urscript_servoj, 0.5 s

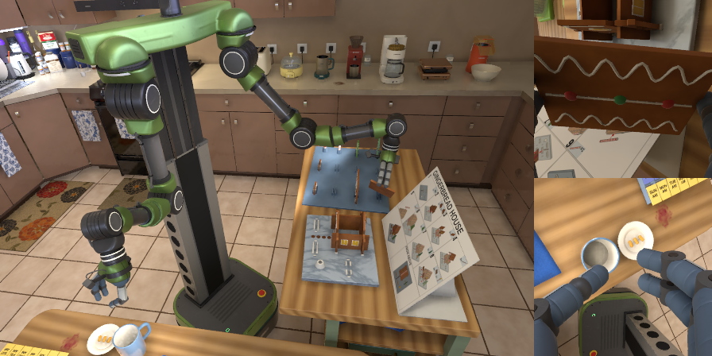R joints 61 -7 132 15 -103 109, 231 -547 158, -28 -35 -89, -93 -12 34, 23, tips 0 -21 145, 12 20 147, -12 20 147. L joints 24 34 72 7 -111 -93, 632 344 160, 18 -71 -68, -27 63 -73, 126, tips 0 71 146, 12 -75 146, -12 -74 146. Torso joints 752. Base. Camera 972 -686 942, -54 61 -57, 78 63 -6
servoj([1.0588, -0.1206, 2.3001, 0.2548, -1.7974, 1.9007]) # right
rq_move(208) # right
set_thumb([0.000, -0.021, 0.145]) # right
set_index([0.012, 0.020, 0.147]) # right
set_middle([-0.012, 0.020, 0.147]) # right
servoj([0.4235, 0.5916, 1.2649, 0.1249, -1.9455, -1.6279]) # left
rq_move(0) # left
set_thumb([0.000, 0.071, 0.146]) # left
set_index([0.012, -0.075, 0.146]) # left
set_middle([-0.012, -0.074, 0.146]) # left
set_torso([0.752])
set_base([0.000, 0.000, 0.0000])

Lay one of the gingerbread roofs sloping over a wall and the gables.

servoj([1.0604, -0.1208, 2.3004, 0.2561, -1.7978, 1.8999]) # right
rq_move(207) # right
set_index([0.012, 0.019, 0.147]) # right
set_middle([-0.012, 0.019, 0.146]) # right
servoj([0.1247, 0.6568, 1.2839, -0.2898, -1.9312, -2.0164]) # left
rq_move(25) # left
set_thumb([0.000, 0.060, 0.149]) # left
set_index([0.012, -0.066, 0.149]) # left
set_middle([-0.012, -0.062, 0.150]) # left
set_base([0.000, 0.000, -0.0001])
